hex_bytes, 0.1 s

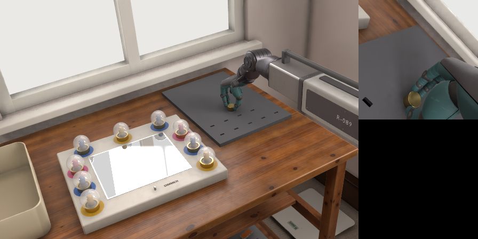R 112 751 1240, 0 100 1, -61 0 80, 24, tips 15 27 122, 24 67 123, 6 66 123, -9 32 78, -18 32 71. Base. Camera 1566, -5 54 84, 100 10 0

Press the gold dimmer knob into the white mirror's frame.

800800800800800800ED97FF8537D77F37D97F38007D97F38008007E680D7F37DA800800800
